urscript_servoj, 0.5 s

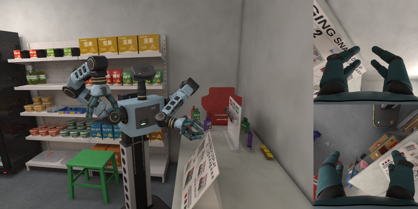R joints 19 138 11 98 -37 111 104, 302 -366 462, 0 0 -100, 0 100 0, 112, tips 19 -66 131, 19 66 131, -19 66 131, -19 -66 131. L joints 128 -1 -118 106 -127 102 110, 538 30 332, 91 40 -15, 23 -18 96, 25, tips 19 21 131, 19 -20 131, -19 -20 131, -19 21 131. Torso joints 704. Base. Camera 1112 -642 701, -79 56 -25, 59 81 -4
servoj([0.3396, 2.4029, 0.1951, 1.7060, -0.6385, 1.9303, 1.8224]) # right
rq_move(0) # right
set_thumb([0.019, -0.066, 0.131]) # right
set_index([0.019, 0.066, 0.131]) # right
set_middle([-0.019, 0.066, 0.131]) # right
set_ring([-0.019, -0.066, 0.131]) # right
servoj([2.2398, -0.0096, -2.0604, 1.8431, -2.2103, 1.7741, 1.9224]) # left
rq_move(198) # left
set_thumb([0.019, 0.021, 0.131]) # left
set_index([0.019, -0.020, 0.131]) # left
set_middle([-0.019, -0.020, 0.131]) # left
set_ring([-0.019, 0.021, 0.131]) # left
set_torso([0.704])
set_base([0.000, 0.000, 0.0000])

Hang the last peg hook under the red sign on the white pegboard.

servoj([0.3363, 2.4024, 0.1946, 1.7037, -0.6404, 1.9292, 1.8201]) # right
servoj([2.2775, 0.2009, -2.0684, 1.7258, -1.9609, 1.7439, 1.4476]) # left
set_ring([-0.019, 0.020, 0.131]) # left
